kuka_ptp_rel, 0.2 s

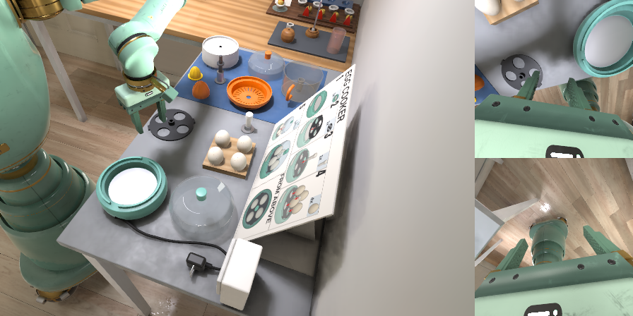R joints 106 39 -110 123 -117 88 -123, 385 -143 956, 0 0 -100, 0 -100 0, 110. L joints 106 80 -106 136 117 -101 87, 333 323 976, 0 0 -100, 0 -100 0, 55. Torso joints 334. Base. Camera 850 106 1517, -43 45 -78, 66 74 7

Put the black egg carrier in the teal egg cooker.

L: PTP_REL {A1 -2.59, A2 9.36, A3 -0.74, A4 1.88, A5 -4.17, A6 1.23, A7 -7.59}
L: GRIP(45.0)
